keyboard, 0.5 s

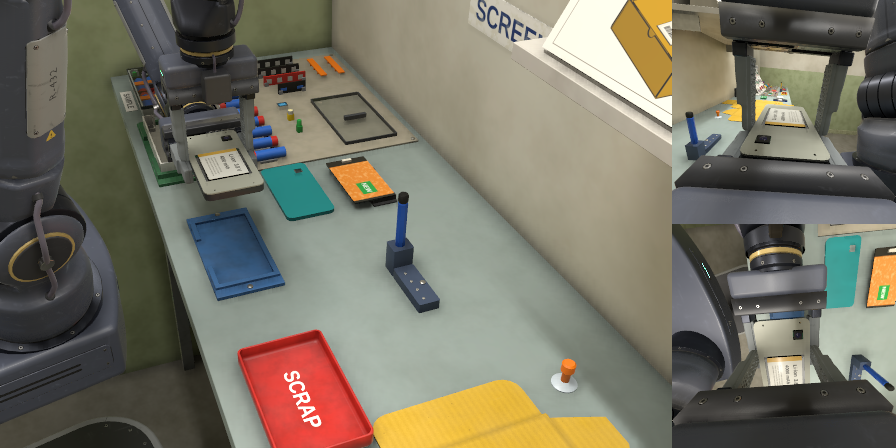R -150 465 836, 0 100 0, 93 0 37, 73. L -145 491 823, 36 0 -93, -93 0 -36, 74. Base. Camera 640, 1 58 82, 100 -1 0

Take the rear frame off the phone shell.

R> r9 x10 L> x10
